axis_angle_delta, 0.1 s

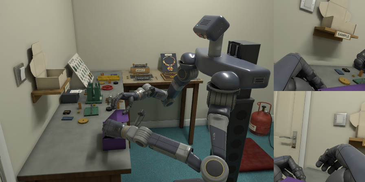R 502 -20 975, 45 67 -58, 78 1 62, 40, tips 16 22 124, 21 78 125, 4 78 125, -13 78 122, -27 79 109. L 556 40 924, 20 -86 -46, -91 1 -41, 4, tips 15 -26 124, 18 -43 123, 4 -48 125, -13 -52 122, -27 -52 110. Base. Camera 531 988 1466, -11 -93 -36, -99 12 0

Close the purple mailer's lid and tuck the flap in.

right position: 1.0 0.1 -2.9; rotation: -0.40 0.91 0.08 0.4; gripper: 5.0; thumb: -0.1 -1.0 0.0; index: 0.0 0.0 0.0; middle: 0.0 0.0 0.0; little: 0.0 0.0 0.0
left position: 0.1 -0.1 -0.2; rotation: -0.56 0.81 0.18 1.7; gripper: 0.0; thumb: 0.9 -3.4 -1.4; index: 0.2 0.5 -0.2; middle: 0.0 0.6 -0.4; ring: 0.0 0.5 -0.2; little: -0.1 0.5 -0.1
base: 0.0 0.0 0.0
